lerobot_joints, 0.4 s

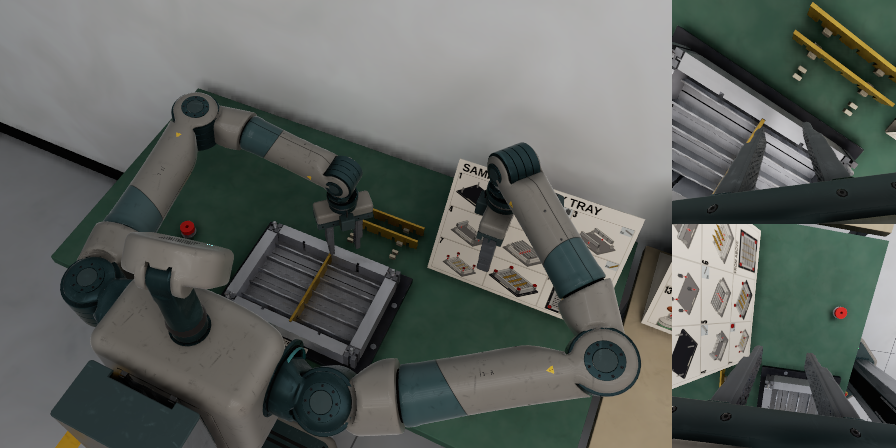R joints 117 63 -93 111 -71 105 -40, 505 -380 327, 0 0 -100, -100 0 0, 60. L joints 94 12 -99 103 -88 81 -48, 528 -41 103, -1 0 -100, 67 -75 -1, 52. Torso joints 673. Base. Camera -267 -461 1455, 51 28 -81, 44 -90 -3
{"right_j1.pos": 117.5, "right_j2.pos": 63.0, "right_j3.pos": -93.3, "right_j4.pos": 110.9, "right_j5.pos": -70.5, "right_j6.pos": 104.9, "right_j7.pos": -39.8, "right_grip.pos": 47, "left_j1.pos": 94.0, "left_j2.pos": 11.6, "left_j3.pos": -98.8, "left_j4.pos": 102.6, "left_j5.pos": -87.7, "left_j6.pos": 81.3, "left_j7.pos": -47.7, "left_grip.pos": 41, "t1.pos": 673.3, "forward.pos": 0.0, "left.pos": 0.0, "turn_left.pos": 0.0}

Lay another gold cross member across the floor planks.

{"right_j1.pos": 117.7, "right_j2.pos": 62.9, "right_j3.pos": -93.2, "right_j4.pos": 110.8, "right_j5.pos": -70.3, "right_j6.pos": 105.1, "right_j7.pos": -39.8, "right_grip.pos": 47, "left_j1.pos": 93.7, "left_j2.pos": 5.5, "left_j3.pos": -99.2, "left_j4.pos": 81.6, "left_j5.pos": -85.5, "left_j6.pos": 81.8, "left_j7.pos": -29.1, "left_grip.pos": 41, "t1.pos": 671.0, "forward.pos": 0.1, "left.pos": 0.0, "turn_left.pos": 0.0}
